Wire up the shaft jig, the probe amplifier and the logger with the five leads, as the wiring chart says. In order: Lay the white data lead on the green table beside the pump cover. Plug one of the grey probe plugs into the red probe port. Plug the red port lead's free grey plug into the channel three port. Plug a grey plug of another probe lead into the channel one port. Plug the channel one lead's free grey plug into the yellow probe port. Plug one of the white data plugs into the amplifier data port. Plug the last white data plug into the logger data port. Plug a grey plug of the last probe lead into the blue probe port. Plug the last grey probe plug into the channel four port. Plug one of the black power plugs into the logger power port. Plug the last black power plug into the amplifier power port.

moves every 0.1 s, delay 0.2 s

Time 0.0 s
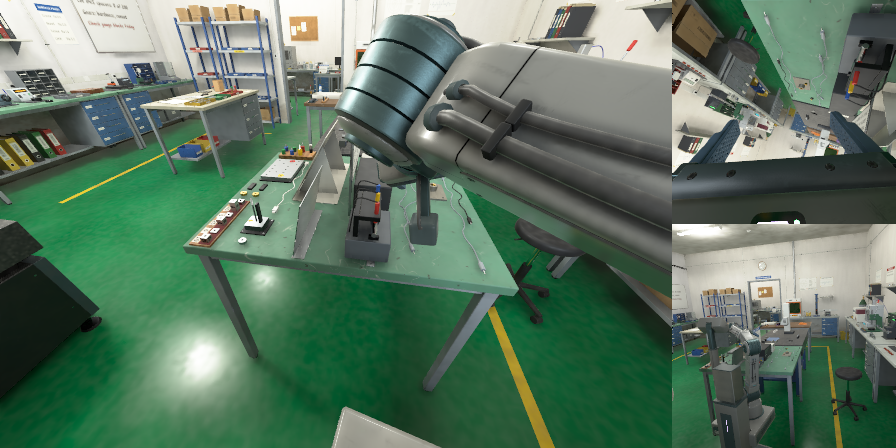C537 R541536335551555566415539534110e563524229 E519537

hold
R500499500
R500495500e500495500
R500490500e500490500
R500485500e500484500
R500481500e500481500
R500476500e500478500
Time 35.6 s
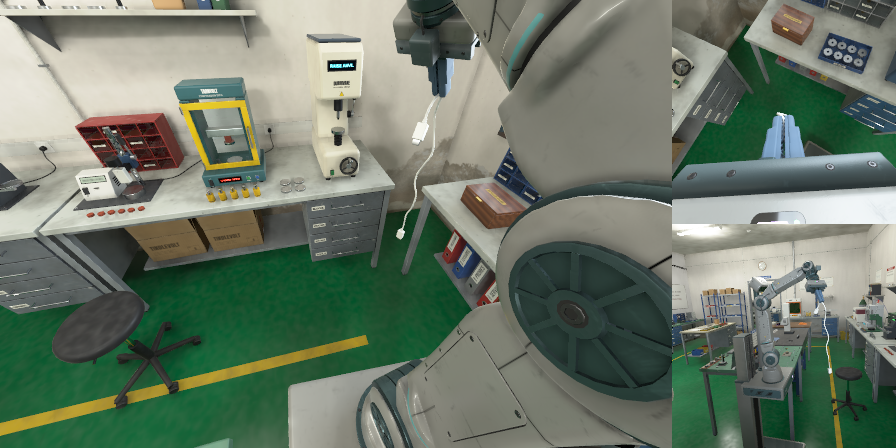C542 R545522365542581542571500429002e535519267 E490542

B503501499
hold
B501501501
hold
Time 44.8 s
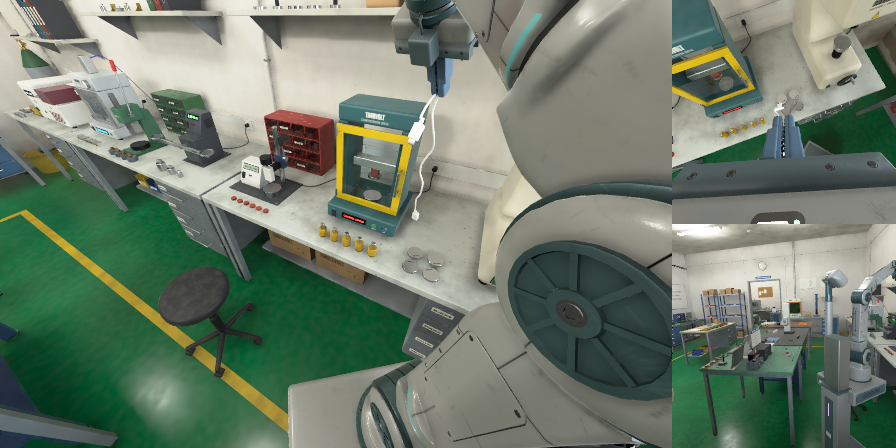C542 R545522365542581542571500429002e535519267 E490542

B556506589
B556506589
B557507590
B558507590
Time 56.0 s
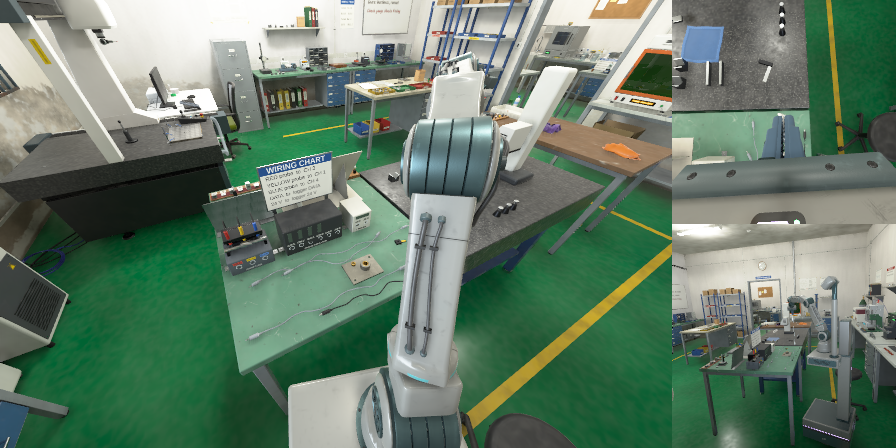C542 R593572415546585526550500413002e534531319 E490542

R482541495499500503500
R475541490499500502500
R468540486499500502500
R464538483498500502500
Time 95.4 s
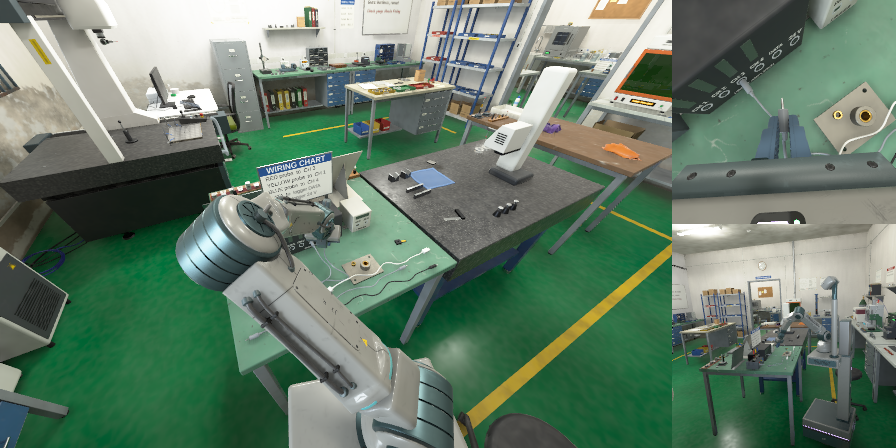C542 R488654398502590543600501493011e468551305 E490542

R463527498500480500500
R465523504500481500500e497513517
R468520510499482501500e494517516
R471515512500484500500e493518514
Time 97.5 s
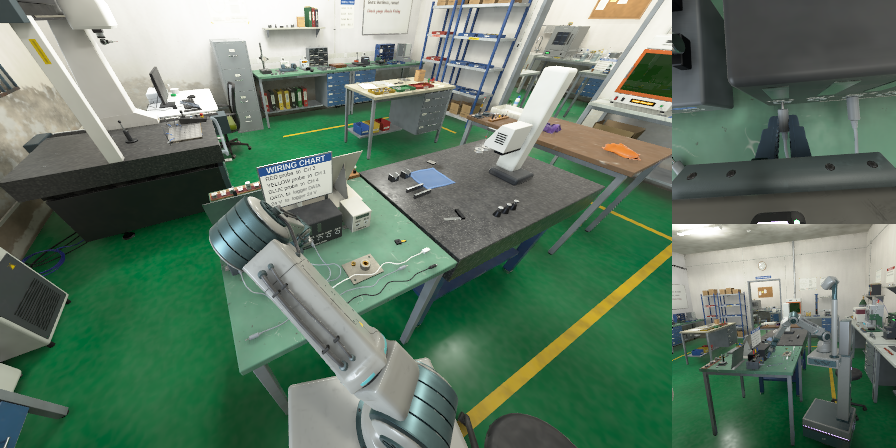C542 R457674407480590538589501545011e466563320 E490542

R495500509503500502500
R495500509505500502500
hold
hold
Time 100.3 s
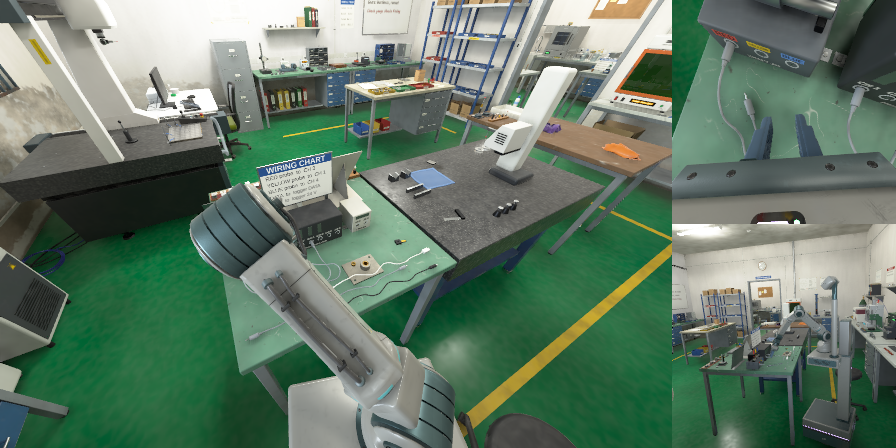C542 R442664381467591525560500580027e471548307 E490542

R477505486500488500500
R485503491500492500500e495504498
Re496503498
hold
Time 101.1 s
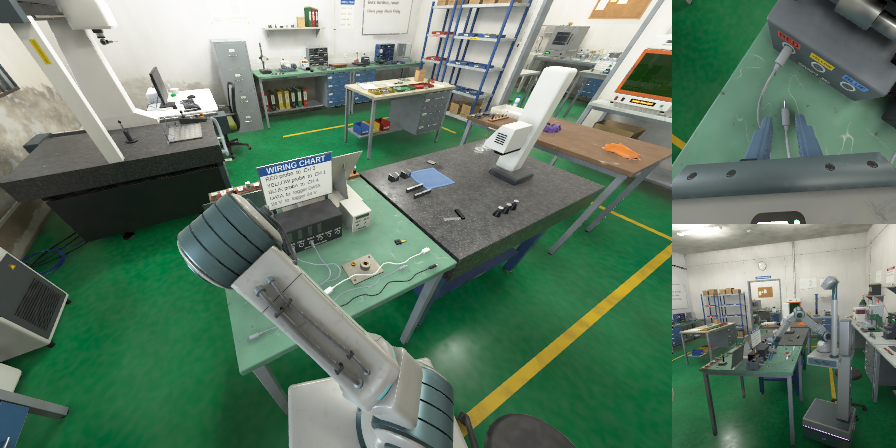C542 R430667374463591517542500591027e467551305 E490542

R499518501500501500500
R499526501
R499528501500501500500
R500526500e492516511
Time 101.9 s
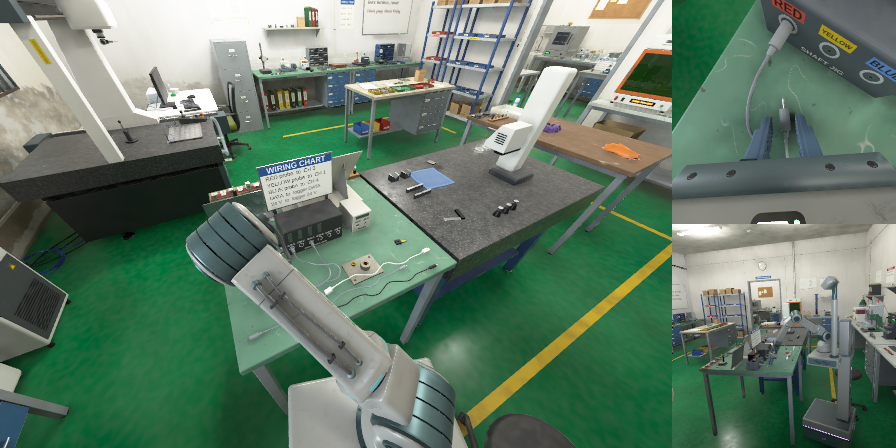C542 R429681374463591518543500590027e464559311 E490542

hold
hold
R500500500500500500473
hold
hold
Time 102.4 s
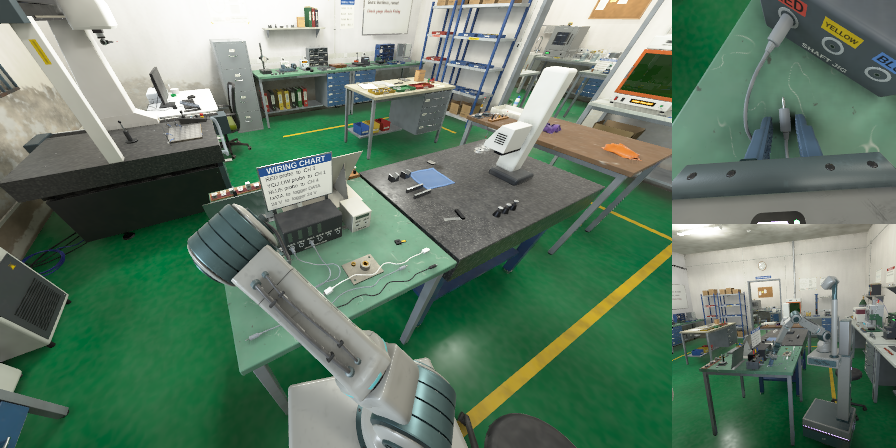C542 R429683374463591518543500590027e463560312 E490542

hold
R501496500500501500500
R501488500500502500500
R502481498500505500500
R504479496500510500500
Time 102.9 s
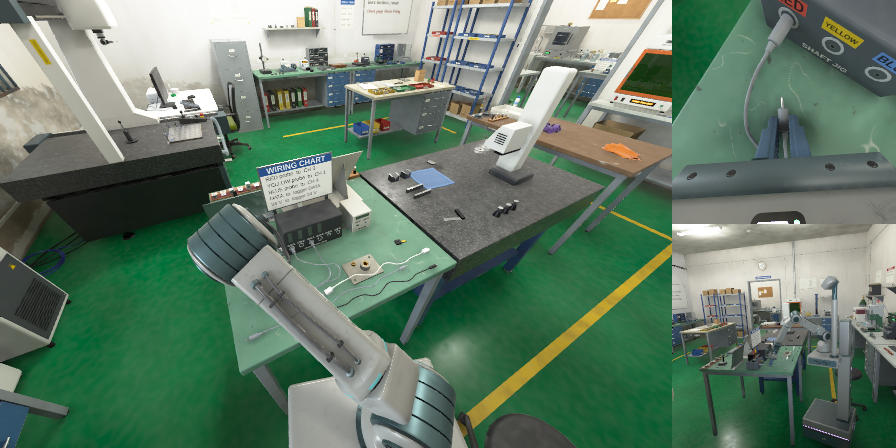C542 R429682374464591518543500590012e463560312 E490542

R504480496500515501500
R502483497500518501500
R500486498499519500500
R498489498499519500500
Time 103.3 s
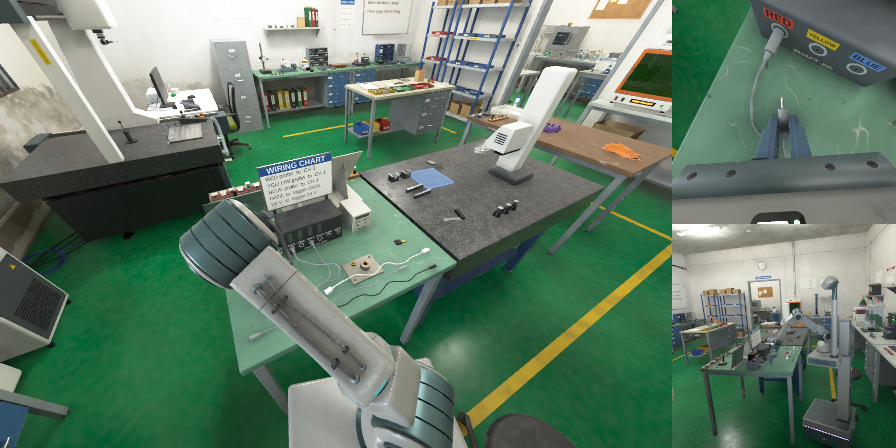C542 R431675373466591522555500584012e465554307 E490542

R498491500500519500500
R497494503500519500500e484508476
R494499508500517500500e480517481
R489506516500514500500e478524490
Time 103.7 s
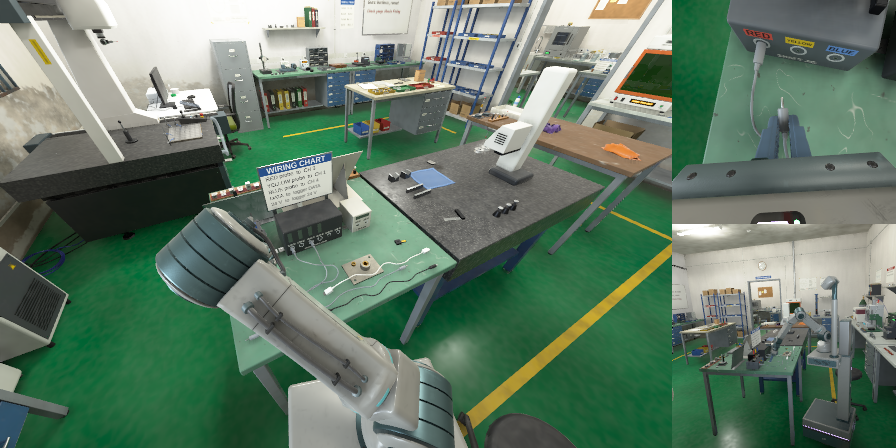C542 R430670373472591530575501567012e463552299 E490542

R488511521500511500500e479528500
R488512522500508501500e482527505
R491509516500505501500e489520506
R496505509e495510504
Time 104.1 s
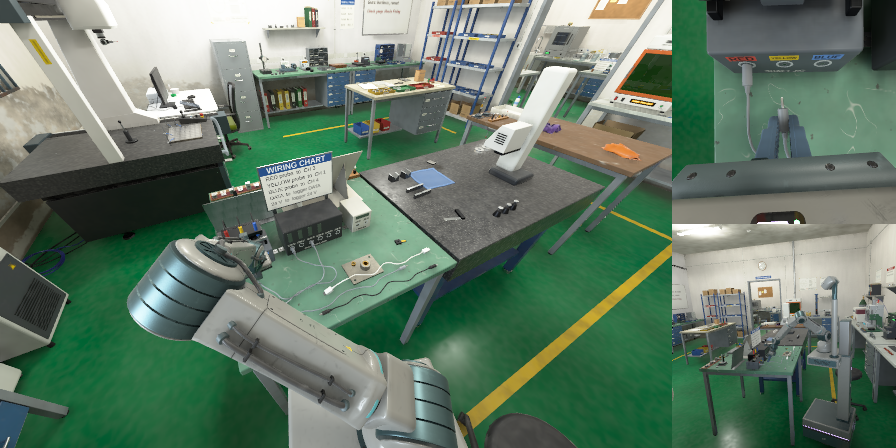C542 R427672378479592534587501550012e455561294 E490542

Re499502502
hold
hold
R498500505500501500500
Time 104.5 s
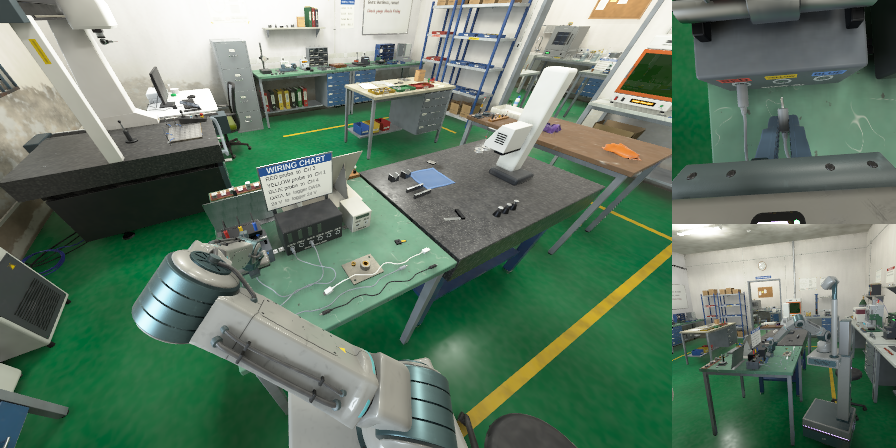C542 R425674382480592535589501546012e452566295 E490542

R496501510
R495501511
R496501509
R496500508
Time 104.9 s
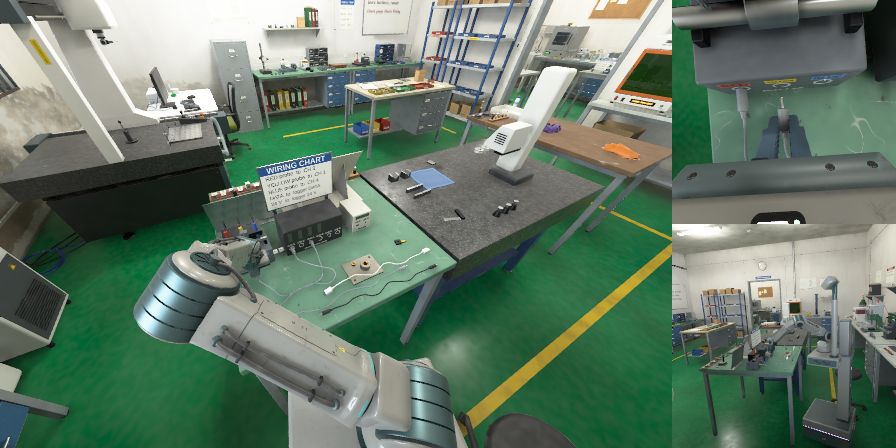C542 R424674384481592535589502545012e451567296 E490542

R496500508
R495500509
R495500509
R494500511
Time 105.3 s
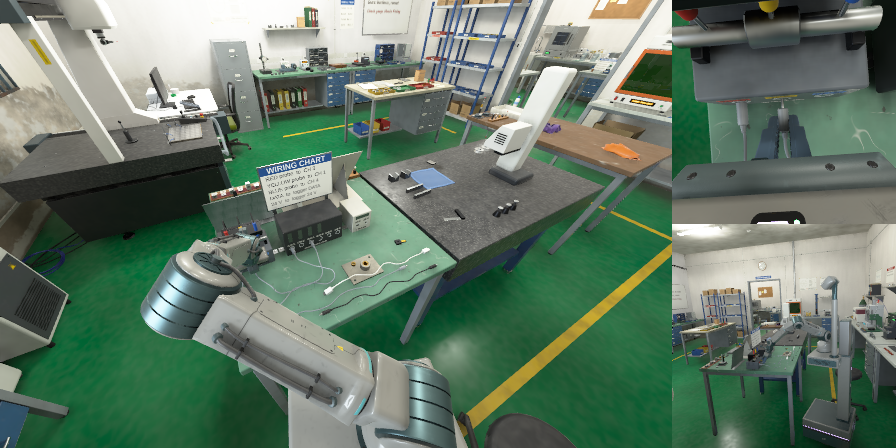C542 R422675387481592535589501545012e450570298 E490542

R494500512
R494500510503500501500
R495500509505500502500
hold
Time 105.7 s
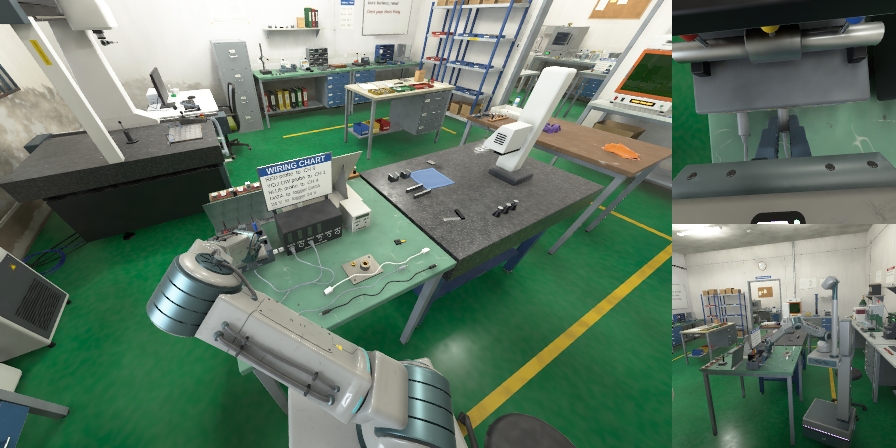C542 R421675391481592534589502545012e449572301 E490542

hold
hold
R498500503501500501500
R501499498500500501500
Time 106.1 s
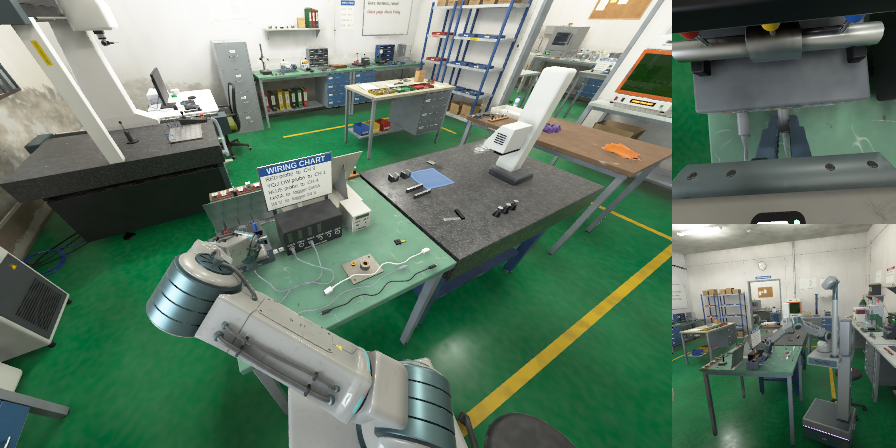C542 R421675391481591536589501545012e449572300 E490542

R502499497
R501499497500500500500
R502499497
hold
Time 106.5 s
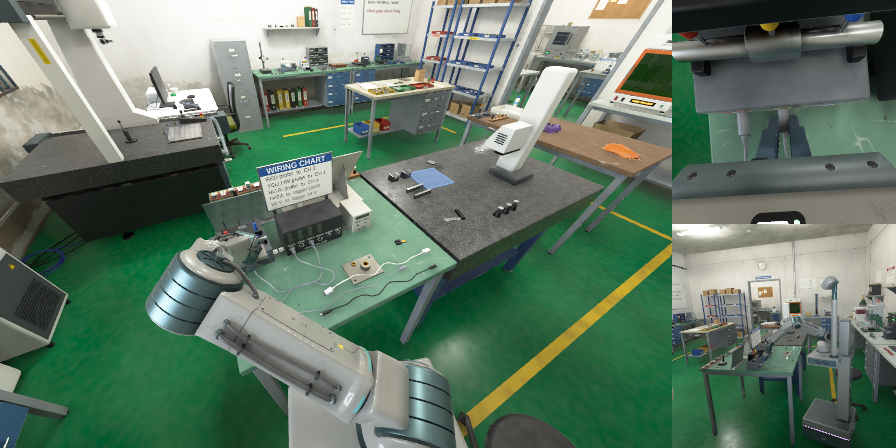C542 R421675390480591536589502545012e451571299 E490542

hold
R502499497499500500511
hold
hold
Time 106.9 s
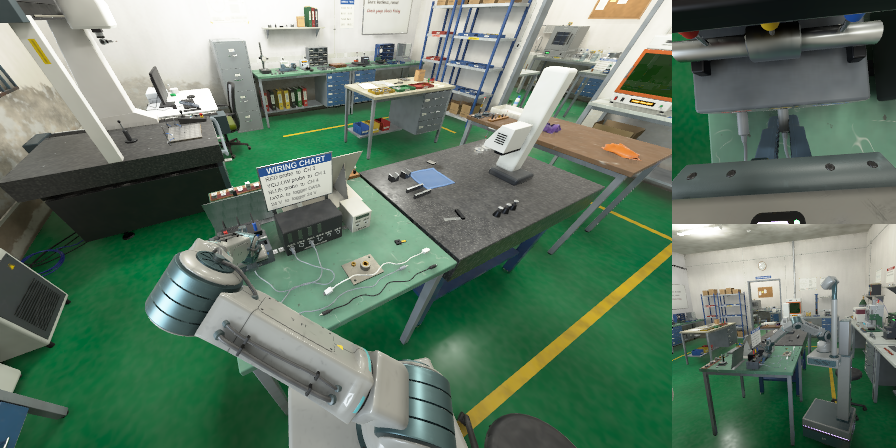C542 R421675390480591536589501545012e451571299 E490542

hold
R501494499500498499500
R505483495500495500500
R510476492500490500500e515474498
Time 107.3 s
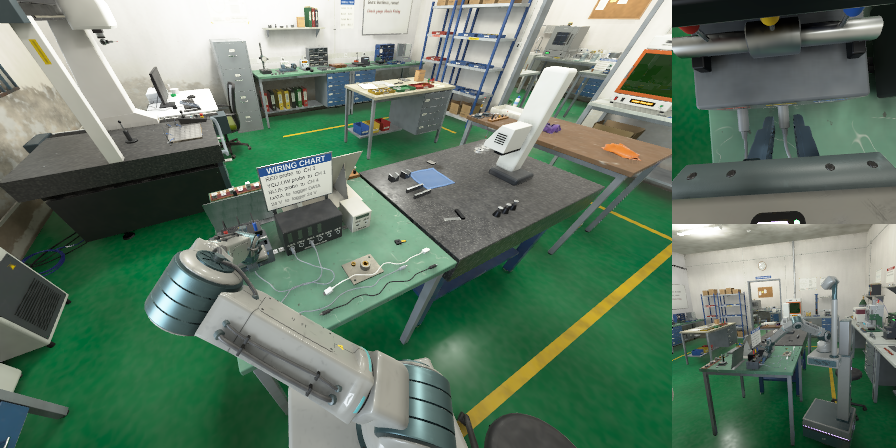C542 R422674389480592535589502545023e451570299 E490542

R516478491500485500500e523469504
R521484490500481500500e528468511
R525488490500480500500e532468515
R529491489500480500500e532471517
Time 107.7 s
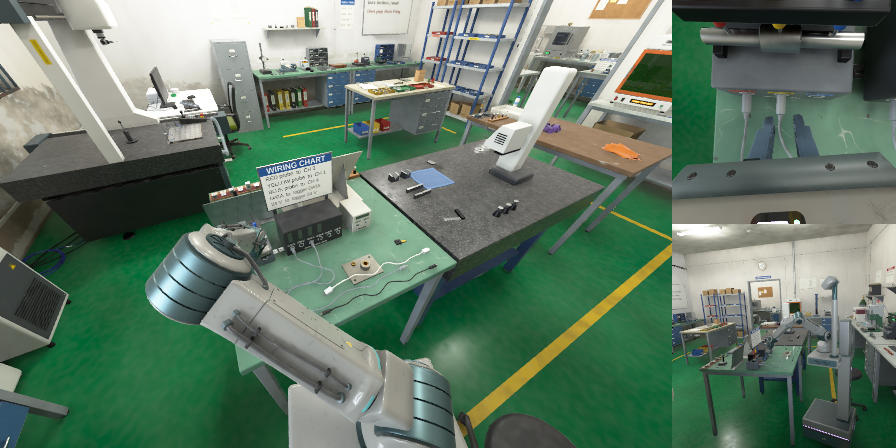C542 R425667386476592532583501556023e456561299 E490542

R531494490500479500500e532476517
R531496491500479500510e529481517
R530498492500479500500e526486516
R530500492499479500500e523489516
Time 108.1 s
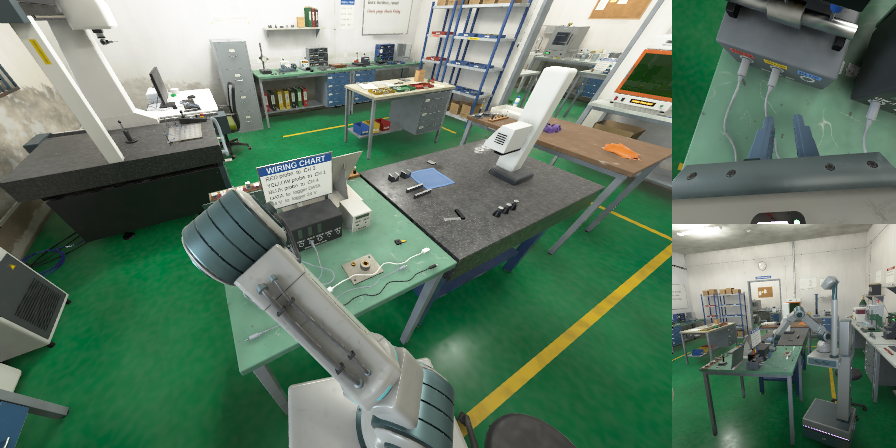C542 R437663382467591524561501580025e469549306 E490542

R531501492499479500500e521493516
R532502493500479500500e519495516
R533503493500479500500e517497516
R533503494500479500500e516498516
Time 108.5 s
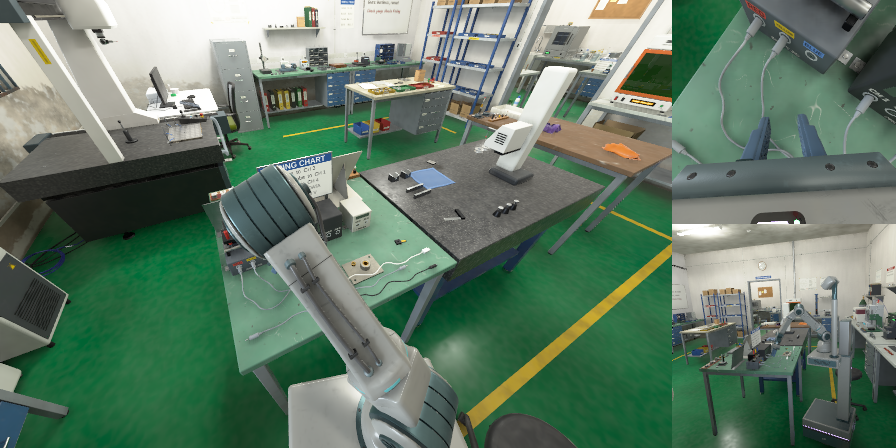C542 R448662379461591515539502592033e479545312 E490542

R534503494500479500500e515500516
R534503494500479501500
R534504493499479500500
R535504493499479500500
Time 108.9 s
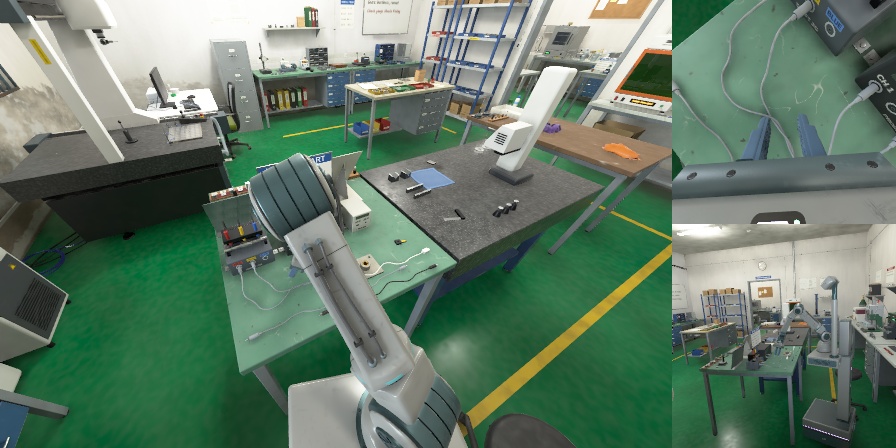C542 R463664376458591502507501600033e486544318 E490542

R535504493500479500500
R535503493500479500500
R535503493500479500500e509505513
R534503494500479500500
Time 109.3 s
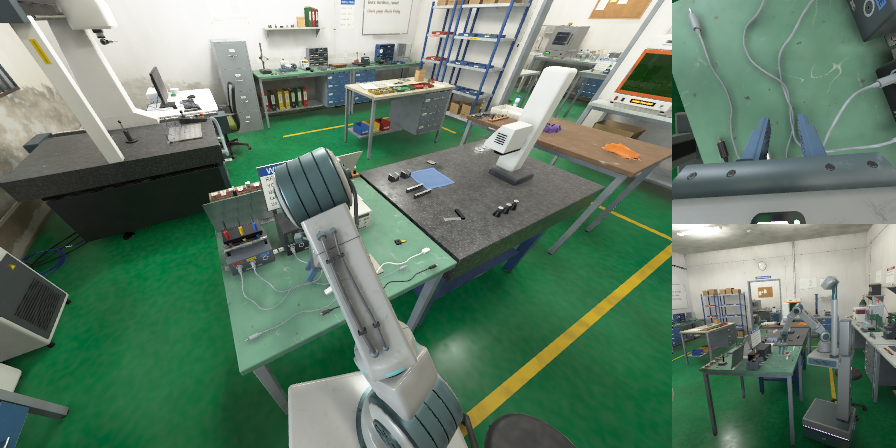C542 R476665373458590490477501597033e492544324 E490542

R533504494500480500500
R529503495500483500500
R523502496500487500500
R514501498500492500500
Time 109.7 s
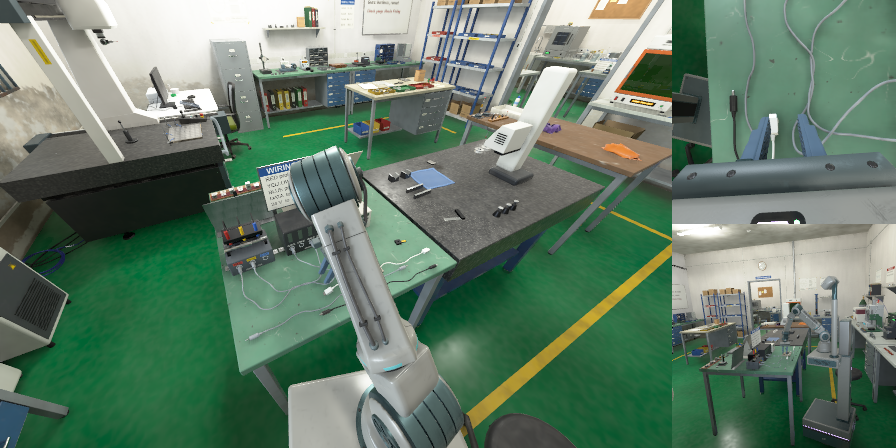C542 R490667371463590479451500587033e496546330 E490542

hold
R501500500
hold
hold
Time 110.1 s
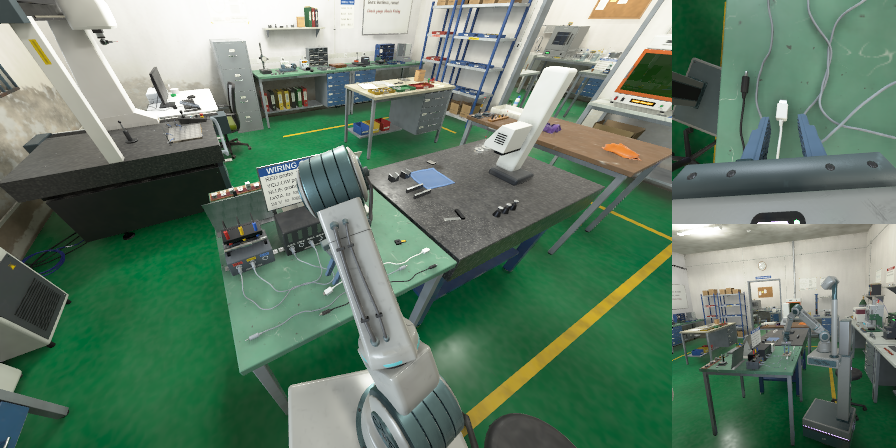C542 R495667370465590475443500582033e499547332 E490542

R499504498501502497496
R498509497503504494500
R496514495506507491500
R496518494507509489500e480500487
R497519494507509490500e479503489
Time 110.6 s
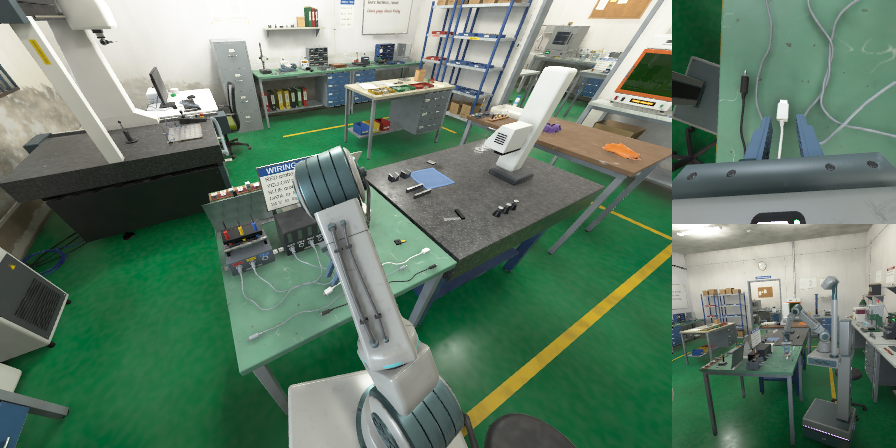C542 R495668370467591477444501583029e497546331 E490542

R498519496505507492500e483506495
R499521498503504495500
R500523499
R500518499
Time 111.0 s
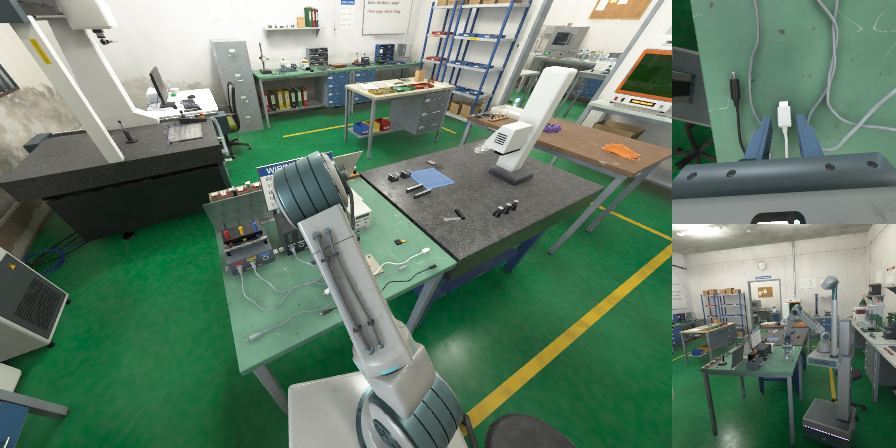C542 R493676367478597489455500589029e490547327 E490542

R500510500
R500504500
hold
hold
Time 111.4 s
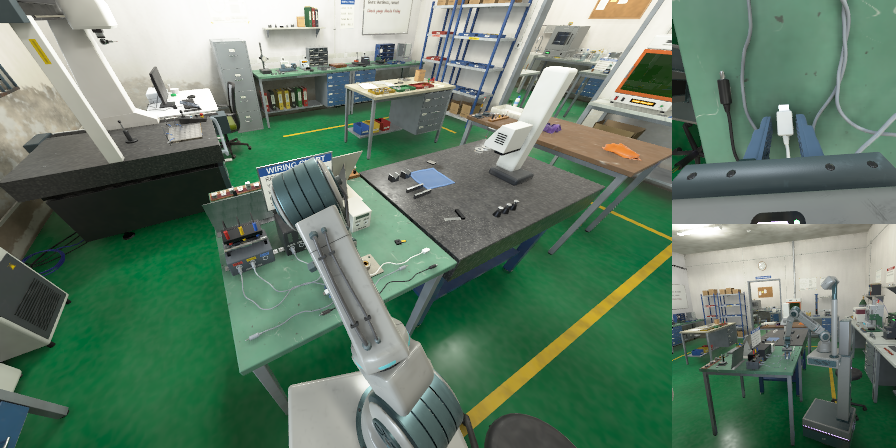C542 R493683367480598490456500590029e489551331 E490542

R500501500500500500472
hold
hold
hold
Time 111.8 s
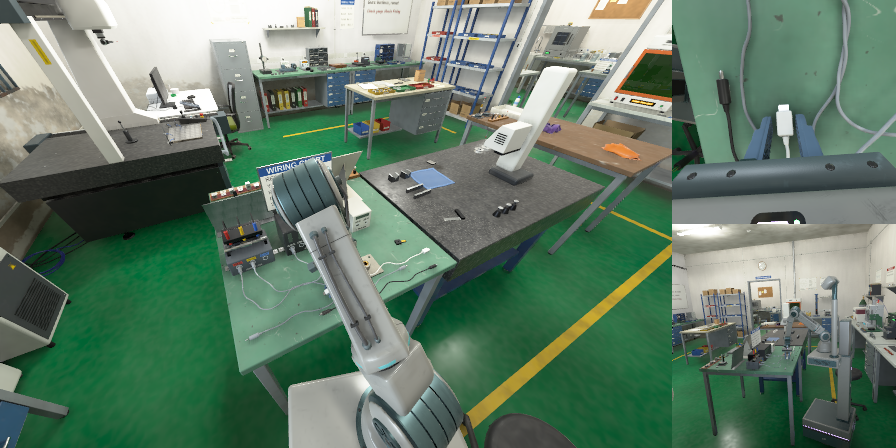C542 R493683367480598490456500590028e489551331 E490542

R499496501500501500500
R499487502500502501500
R500477505500506502500
R502470511501511503500e508484486
R502472517501515505500e508487489
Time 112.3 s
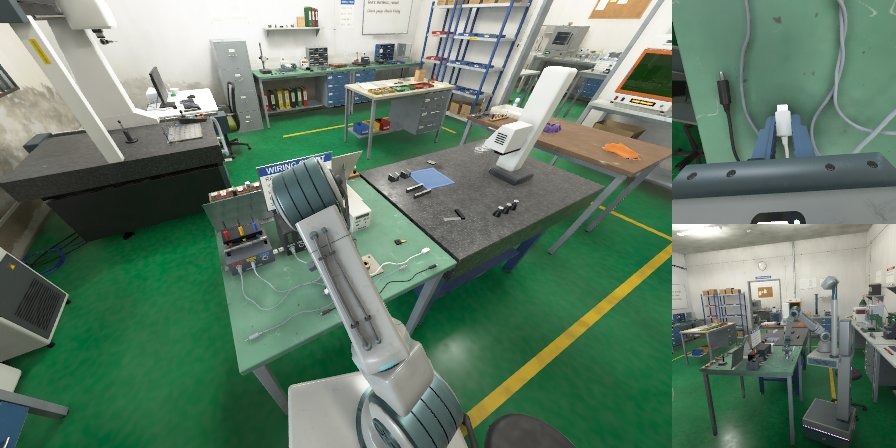C542 R493681367480597490457500590017e489550329 E490542

R501479521502518505500
R501487522502519505500
R501493520502519506500
R501496519502519506500
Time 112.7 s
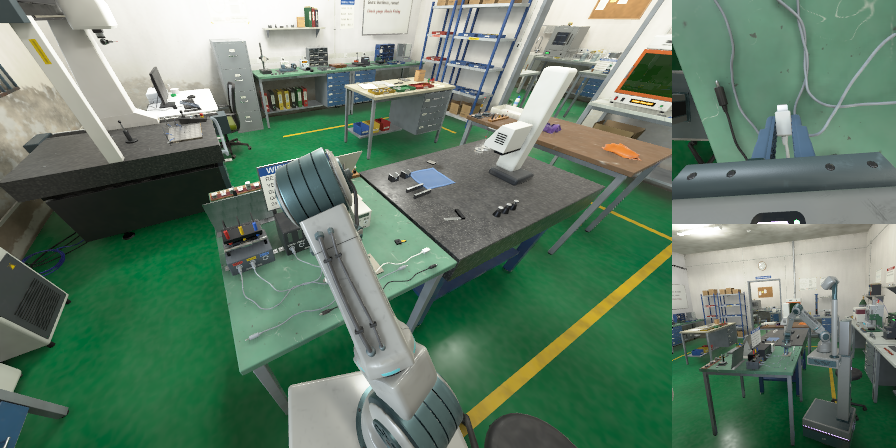C542 R494671373473596496475497597017e493545325 E490542

R501498520502519506500
R501499522502519505500
R502499522502519505500
R502499522502519506500e501504506
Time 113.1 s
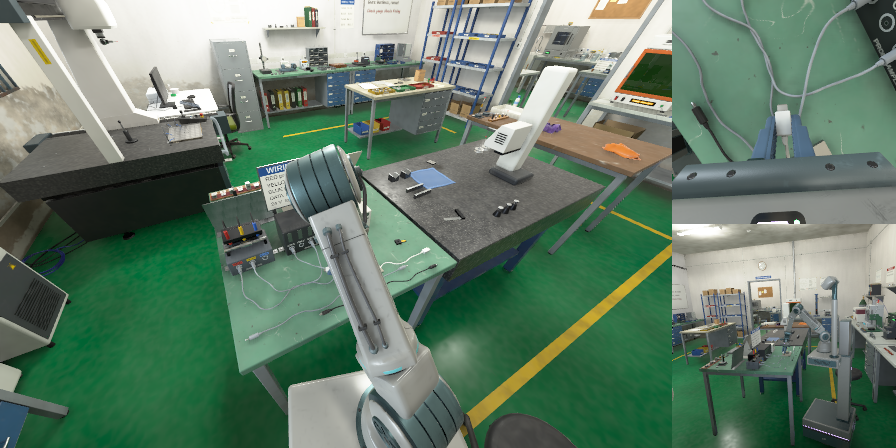C542 R494668381466594507502493600017e496544327 E490542

R502499522502520506500
R501500523502519505500
R502499523502519505500
R502499522502519506500
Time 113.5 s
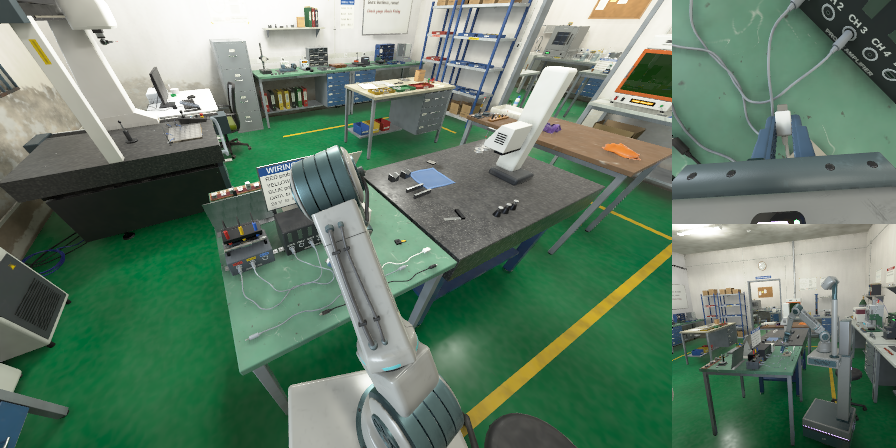C542 R494668390462591519529492595017e497546330 E490542

R502499522502519506500
R503500522502519505500
R502501522502519505500
R502503522502519505500
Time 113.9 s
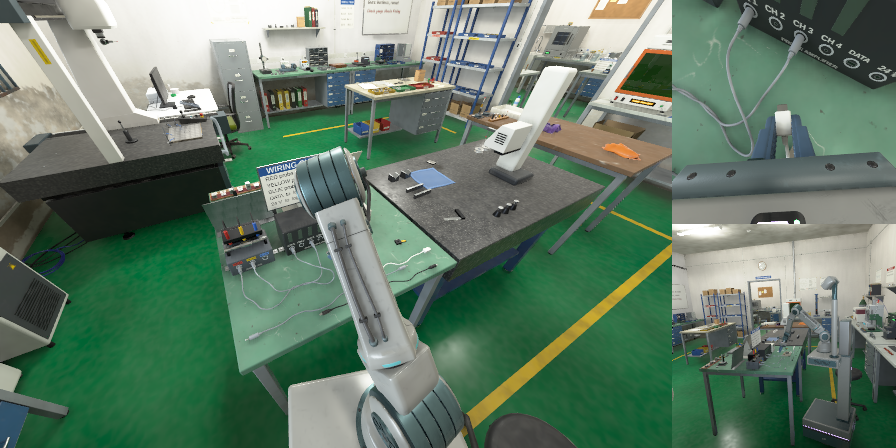C542 R495668400462587531554494584017e498547332 E490542

R501505525502519506500
R501508528502518505500
R500512531502517505500
R499514528501516504500
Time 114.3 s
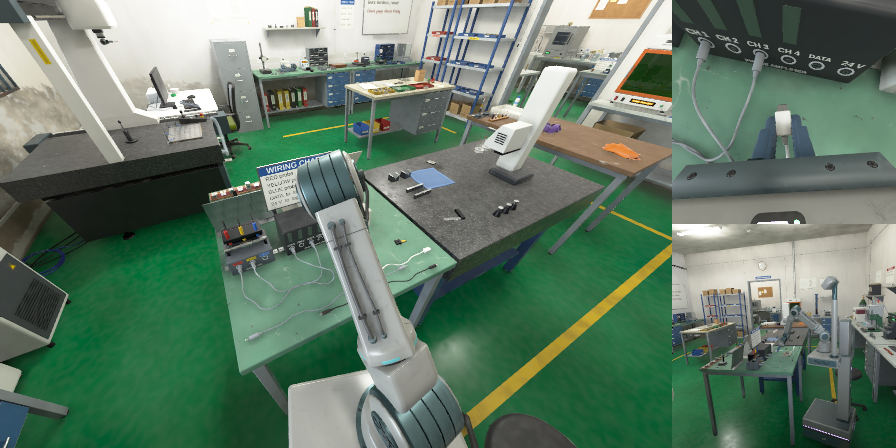C542 R496669409466584542575497567017e498550335 E490542

R499513523501513504500
R500509515501508502500
R500504507501504501500
hold
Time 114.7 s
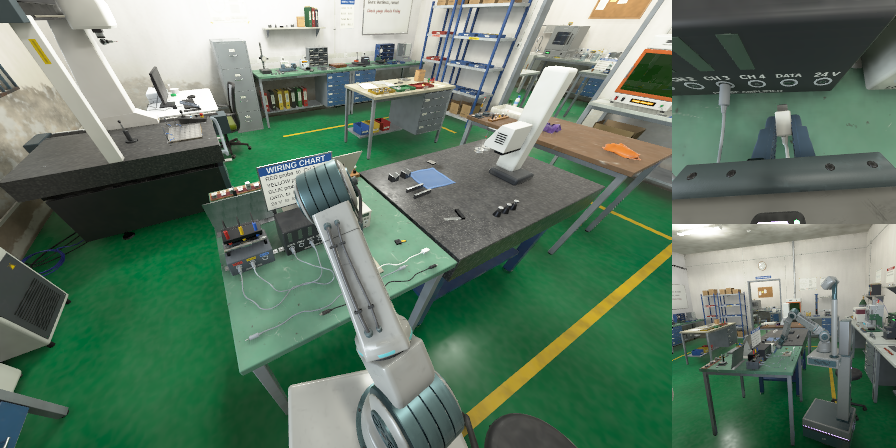C542 R496674420471581551587501549017e496557340 E490542

hold
hold
R499500506
R497500511
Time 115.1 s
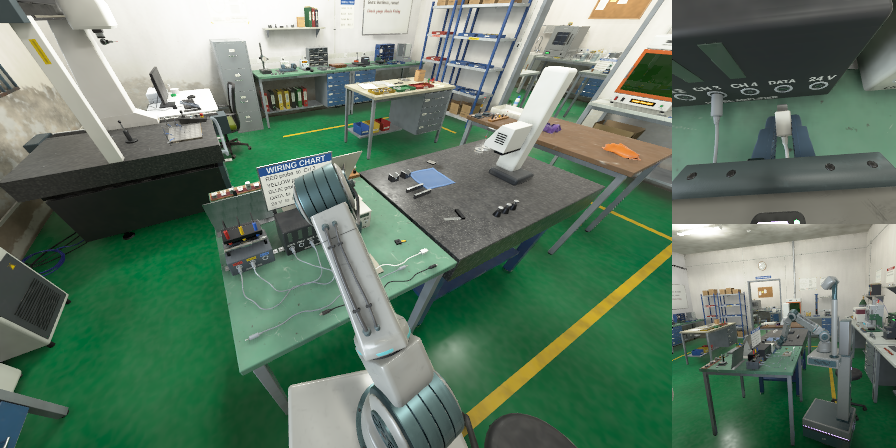C542 R496675422472581552589501545017e495559341 E490542

R496500512
R495500510
R495500509
R495500510
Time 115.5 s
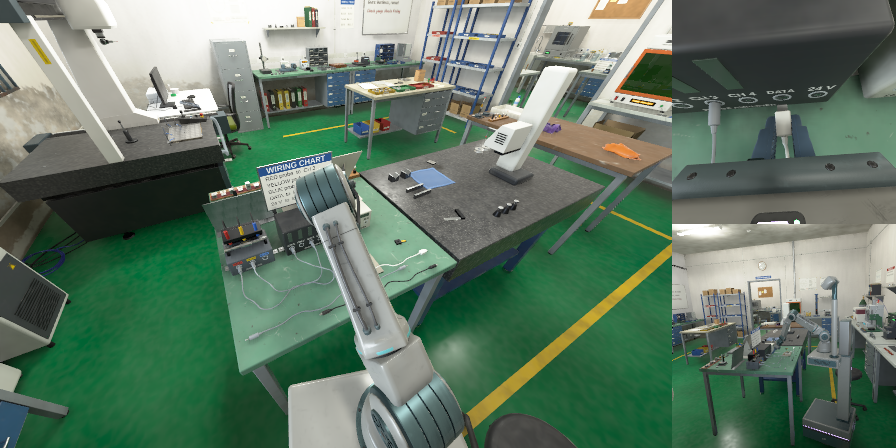C542 R495675425472581552589501546017e495560342 E490542

R495500511
R493498512
R493499511499500499500
R494498509498500499500
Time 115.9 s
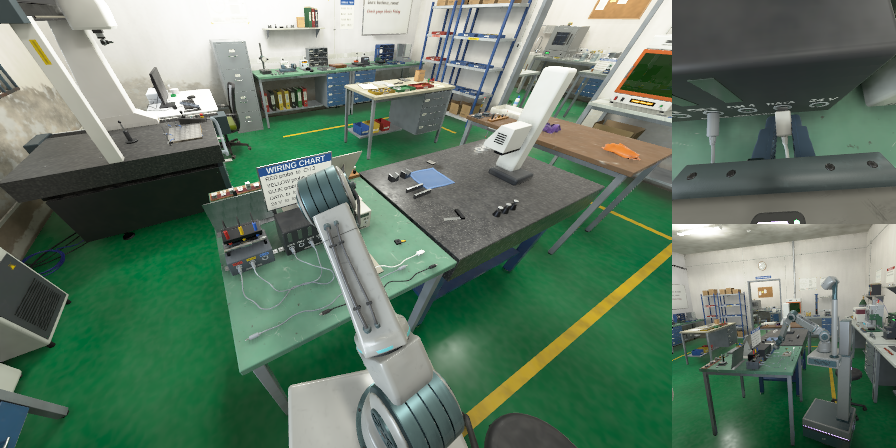C542 R493676428472581551589501546017e496561344 E490542

R495499507503500502500
R495500508508500504500
R495500508506500503500e503501503
R496499507500500500500e507498502
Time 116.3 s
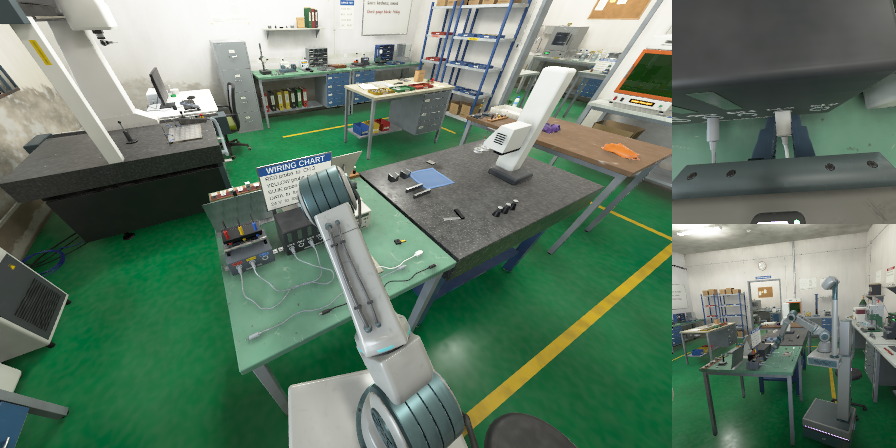C542 R493675429474583549589501545017e496561345 E490542

hold
R496498508500500500500
hold
hold
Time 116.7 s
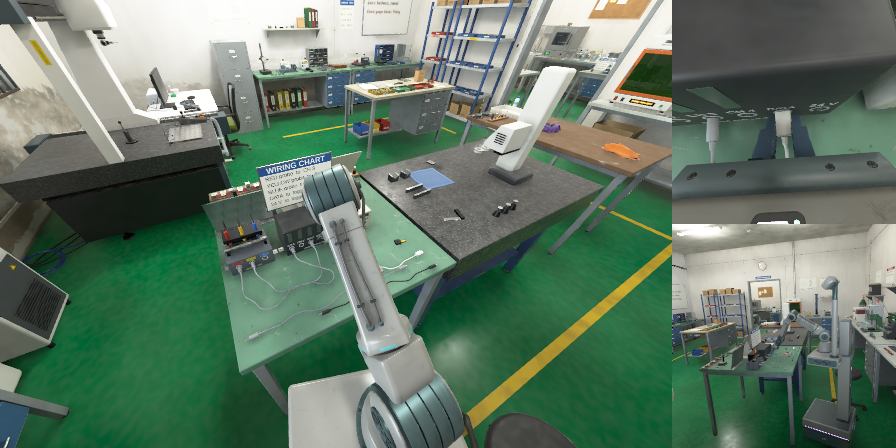C542 R492676430473581552589501545017e498561345 E490542

R495499508
R497499505
R499499500
R501499497
hold
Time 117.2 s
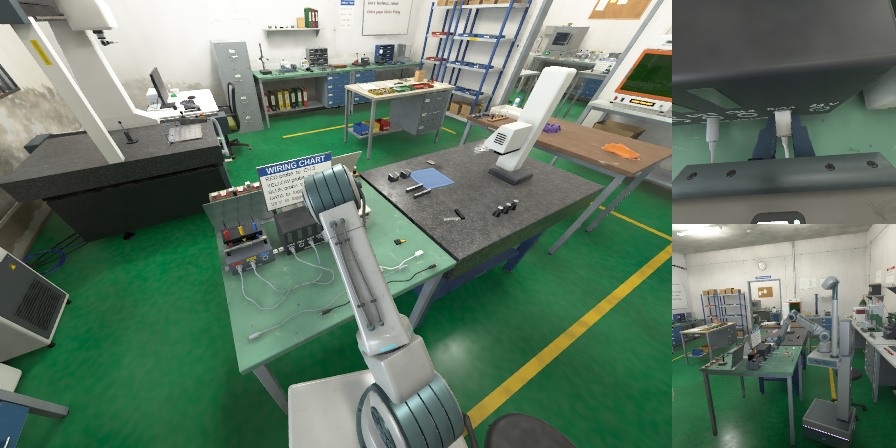C542 R493676429473581552589501545017e498561345 E490542

hold
R500498497500500500511
hold
R501497498
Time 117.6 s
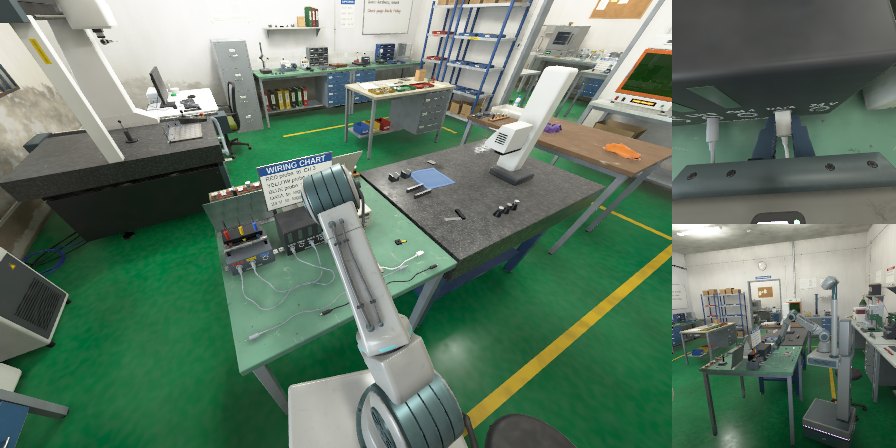C542 R493676429473581553589501545017e498561344 E490542

R504490497500502500500
R507481495499506500500
R511477491498511500500
R516480490498515501500
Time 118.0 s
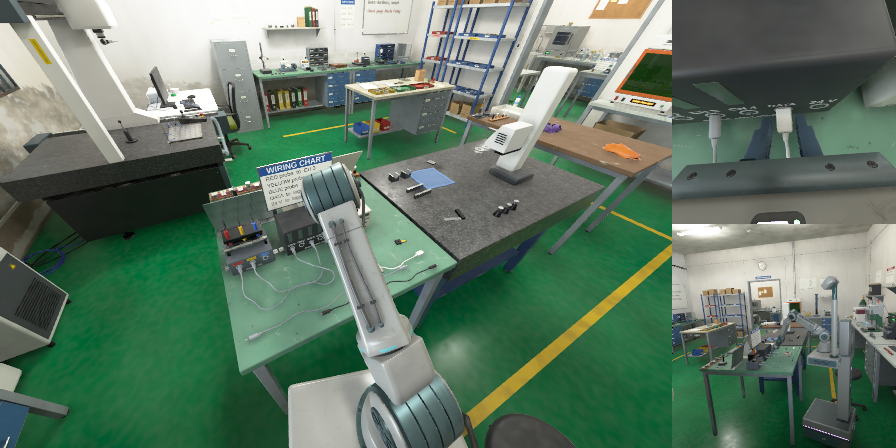C542 R494674428473581553590501544028e498559343 E490542

R522485489498518501500
R526489489497519501500
R530492490497519500500
R533494491497519500504
